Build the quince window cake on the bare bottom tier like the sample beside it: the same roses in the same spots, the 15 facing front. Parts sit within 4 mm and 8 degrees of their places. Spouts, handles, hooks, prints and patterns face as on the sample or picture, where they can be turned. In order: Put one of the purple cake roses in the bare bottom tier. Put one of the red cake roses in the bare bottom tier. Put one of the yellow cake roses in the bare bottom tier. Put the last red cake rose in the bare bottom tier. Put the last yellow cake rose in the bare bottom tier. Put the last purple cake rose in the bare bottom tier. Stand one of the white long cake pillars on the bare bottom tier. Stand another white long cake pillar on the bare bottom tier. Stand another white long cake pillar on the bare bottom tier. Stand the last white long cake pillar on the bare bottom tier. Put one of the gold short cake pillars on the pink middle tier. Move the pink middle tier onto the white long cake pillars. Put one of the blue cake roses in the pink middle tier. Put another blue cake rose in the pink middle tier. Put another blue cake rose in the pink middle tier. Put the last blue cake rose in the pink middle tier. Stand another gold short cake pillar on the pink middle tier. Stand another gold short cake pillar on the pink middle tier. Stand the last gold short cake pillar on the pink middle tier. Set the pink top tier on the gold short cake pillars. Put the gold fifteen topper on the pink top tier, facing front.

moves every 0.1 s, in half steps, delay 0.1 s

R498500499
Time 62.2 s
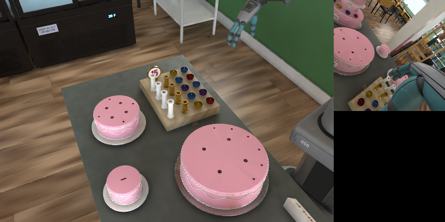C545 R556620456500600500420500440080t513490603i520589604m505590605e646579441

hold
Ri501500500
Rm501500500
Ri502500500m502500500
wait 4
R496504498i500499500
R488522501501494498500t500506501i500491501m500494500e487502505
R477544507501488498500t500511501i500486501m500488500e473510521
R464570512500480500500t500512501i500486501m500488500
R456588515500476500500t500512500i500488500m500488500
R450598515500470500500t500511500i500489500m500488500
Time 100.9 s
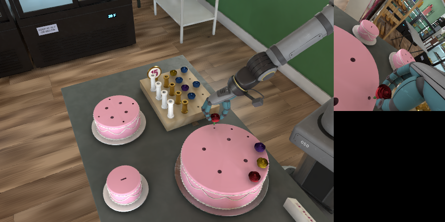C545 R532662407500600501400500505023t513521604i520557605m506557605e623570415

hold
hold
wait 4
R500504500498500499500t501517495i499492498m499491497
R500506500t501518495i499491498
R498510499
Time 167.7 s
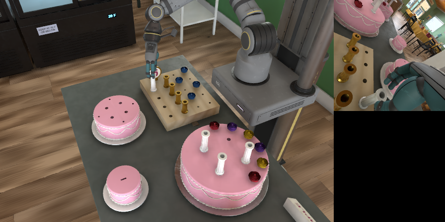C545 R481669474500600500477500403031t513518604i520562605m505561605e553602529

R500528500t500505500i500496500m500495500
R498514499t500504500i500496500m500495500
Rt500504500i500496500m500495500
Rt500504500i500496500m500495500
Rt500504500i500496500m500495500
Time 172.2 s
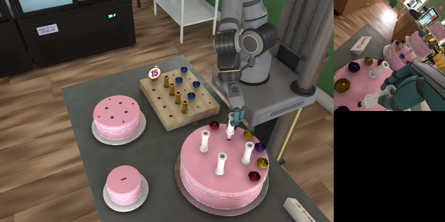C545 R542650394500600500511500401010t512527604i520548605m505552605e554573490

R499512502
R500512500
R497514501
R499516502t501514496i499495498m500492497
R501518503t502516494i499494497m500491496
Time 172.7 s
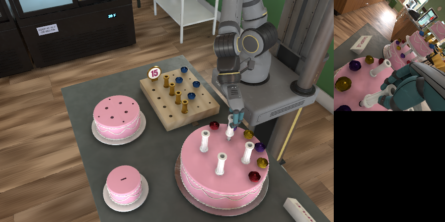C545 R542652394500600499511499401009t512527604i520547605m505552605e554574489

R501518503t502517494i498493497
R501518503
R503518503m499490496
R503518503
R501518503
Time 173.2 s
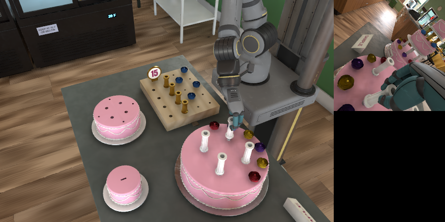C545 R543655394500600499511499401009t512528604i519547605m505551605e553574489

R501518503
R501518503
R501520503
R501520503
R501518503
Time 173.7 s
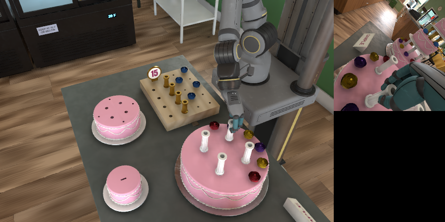C545 R543658395500600499511499401009t512528604i519547605m505551604e552574488

R499518502
R499518502
R498500499
hold
R498498499
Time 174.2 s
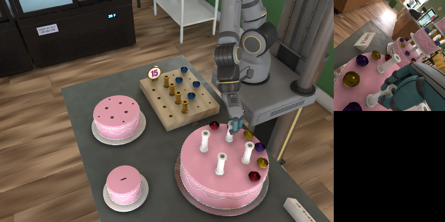C545 R543659395500600499512499401009t512527604i519547604m505551604e552574487

hold
Ri499494498
hold
R499500502t501515495i499495498m500492496
Rt500506498i500498499m500496498
Rt500499500i500501500m500501500
hold
Rt500498500i500502500m500502500
Rt500498500i500502500m500502500
Rt500496500i500505500m500504500
Rt500496500i500508500m500505500
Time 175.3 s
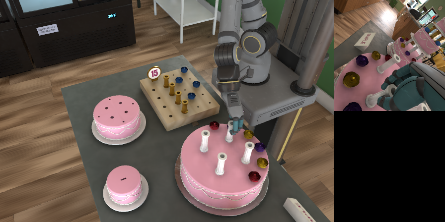C545 R543659395500600499512499401016t512524604i520551605m505555605e552574487

Rm500503500
hold
Rt501498500i500503500m500501500
R498492499503500499500t501495500i500505500m500504500
R498480499
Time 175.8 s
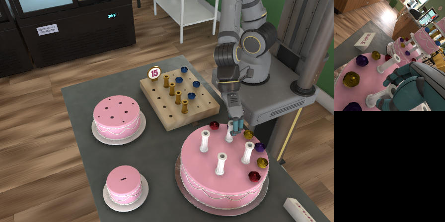C545 R543659395500600500512500401026t513520604i520559605m505559605e552574487

R500466500
R498456504
R488456517500502500500
R476464533500504500500
R459480558500508500500
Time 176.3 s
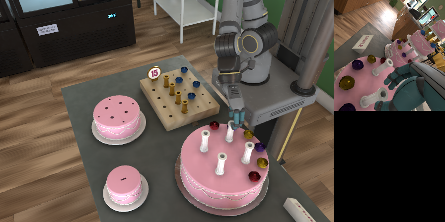C545 R542651397500600500510500401032t513516604i520562605m505562605e555574493

R443492580500510500500
R433504593500512500500
R430514598501514498500
R433522597501514498500
R433526597502516501500
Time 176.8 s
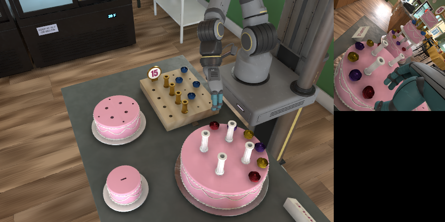C545 R528652417501600500501500400032t513516604i520562605m505562605e558580510

R434534595502516501500
R434540593502516501500
R440552585502514501500e503526537
R447562575502512501500e494526528
R460566555502510501500
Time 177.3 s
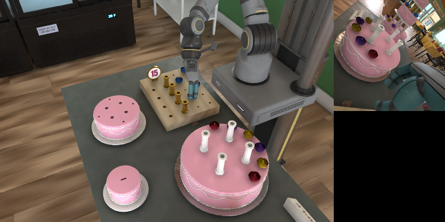C545 R514662438500600500489500401032t513516604i520562605m505562605e561586520

R475560533502508501500
R489540515
R496520505
hold
hold
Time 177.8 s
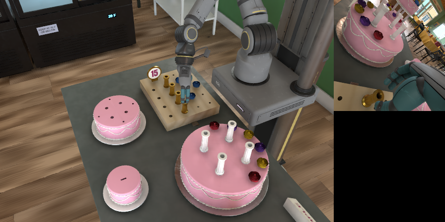C545 R511671442500600501486501401032t513516604i520562605m505562605e558588520

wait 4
R499500497
hold
hold
hold
R498520499498500499500
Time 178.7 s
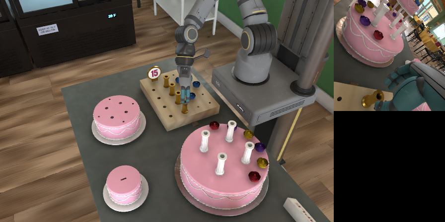C545 R511671442500600501486501401032t513516604i520562605m505562605e558587520

R498540499t500503500i500499500m500498500
R498552499t500505500i500497500m500496500
R499548502
R499532502t500504500i500497500m500496500
Rt500503500i500497500m500496500
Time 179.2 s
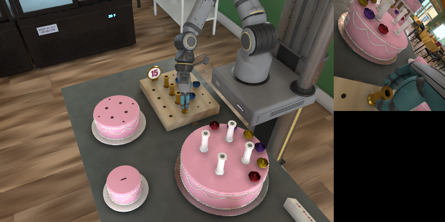C545 R511679442501600500486500401025t513521604i520559605m505558605e552590519

Rt500503500i500497500m500496500
Rt500503500i500497500m500496500
Rt500503500i500497500m500496500
Rt499503500i500497500m500496500
Rt499503500i500497500m500496500
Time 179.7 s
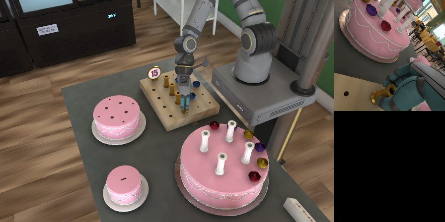C545 R511680442500600500486500401016t513525604i520555605m505552605e552590519

Rt500499500i500497500m500501500
Rt500499500i500497501
R498498499i500497501
R498486499i500496500
R498468499i500494500
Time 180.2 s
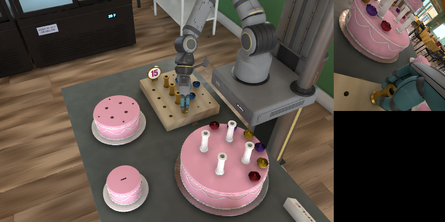C545 R511680442500600500486500401015t513524605i520551606m505553605e552590519

R500448500i500494500
R497434501i500494500
R482436501t500504499i500498499m500498500
R461446500498502499500t501510498i499496498m500496499
R430458500498504499500t500505500i500498499m500496500
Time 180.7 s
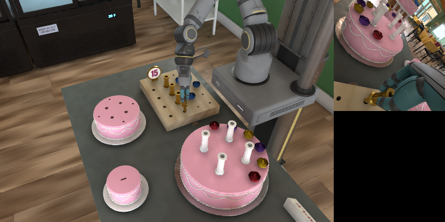C545 R509668442500600500485500401010t513525604i520543605m505553605e558588520

R406464500500506500500t500502500i500498500m500499500
R393470500500508500500t500506498i499495499m500496498
R386474500500508500500t501512496i498493498m500494497
R385478502500508500500t501512496m500493497
R384482501499508502500t501512496i498495498m499492497
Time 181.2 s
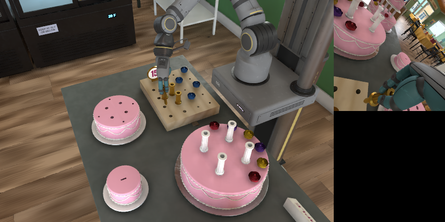C545 R487660443501600499480500402005t513528604i520540605m506552605e545591515

R384484501501510503500t501512496m499491497
R384486501501510503500i499496498
R388490501501508503500
R394496501499506502500
R414506501500506500500t499510497i499497499
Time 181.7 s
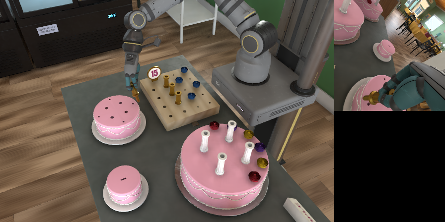C545 R461657443501600500474500403002t514529604i519538604m505551605e530599507

R436514500
R465512500
hold
Rt500509498
Rt500507498i500498499m500493497
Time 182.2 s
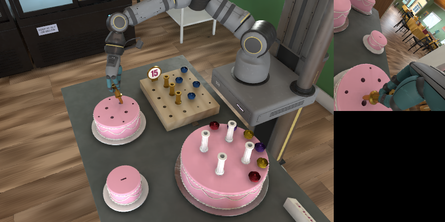C545 R450659443501600500472500404002t513529604i519537604m505551606e524604503

Rt500508498
R500498500501500503500
R503496499504500511500t499506498i499500500m500494497
R508494497507500518500t499504499i500501501m500494498
R512494497510500526500
